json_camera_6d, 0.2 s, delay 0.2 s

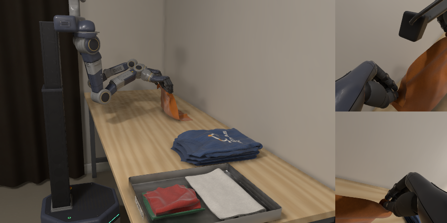R 17 -126 1867, 50 86 8, 81 -44 -38, 0, tips 17 37 126, 21 55 127, 3 50 127, -13 47 121, -28 49 109. L -54 -190 2087, 42 88 22, -90 39 17, 0, tips 15 -36 125, 21 -49 125, 5 -47 124, -13 -47 122, -28 -49 109. Base. Camera 577, 2 -96 -27
{"right": {"position": [0.017, -0.126, 1.867], "rotation": [0.291, -0.252, 0.923, 0.813, -0.444, -0.377], "gripper": 0.000, "thumb": [0.017, 0.037, 0.126], "index": [0.021, 0.055, 0.127], "middle": [0.003, 0.050, 0.127], "ring": [-0.013, 0.047, 0.121], "little": [-0.028, 0.049, 0.109]}, "left": {"position": [-0.054, -0.190, 2.087], "rotation": [-0.067, 0.271, -0.960, -0.903, 0.393, 0.174], "gripper": 0.000, "thumb": [0.015, -0.036, 0.125], "index": [0.021, -0.049, 0.125], "middle": [0.005, -0.047, 0.124], "ring": [-0.013, -0.047, 0.122], "little": [-0.028, -0.049, 0.109]}, "base": [0.000, 0.000, 0.000]}

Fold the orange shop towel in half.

{"right": {"position": [-0.036, -0.077, 1.863], "rotation": [0.319, -0.246, 0.915, 0.801, -0.445, -0.399], "gripper": 0.000, "thumb": [0.016, 0.055, 0.120], "index": [0.021, 0.045, 0.124], "middle": [0.004, 0.044, 0.123], "ring": [-0.013, 0.047, 0.122], "little": [-0.028, 0.050, 0.109]}, "left": {"position": [-0.106, -0.142, 2.083], "rotation": [-0.066, 0.271, -0.960, -0.923, 0.350, 0.162], "gripper": 0.000, "thumb": [0.016, -0.050, 0.120], "index": [0.020, -0.042, 0.123], "middle": [0.005, -0.046, 0.124], "ring": [-0.013, -0.047, 0.122], "little": [-0.028, -0.049, 0.109]}, "base": [0.000, 0.000, 0.000]}
